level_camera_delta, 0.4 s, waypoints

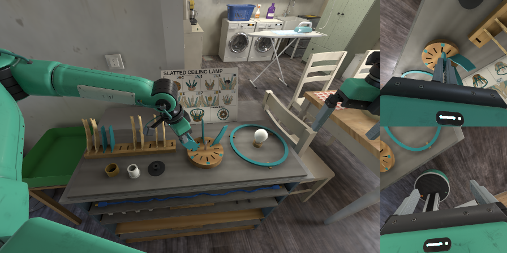R 378 266 279, 0 100 0, 97 0 -24, 110. L -24 427 399, 22 97 13, -53 1 85, 4. Base. Head 14 42. Camera 604, 0 67 74, 100 0 0

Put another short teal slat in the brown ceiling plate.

R499499500 L506508497500493499496 B500500500
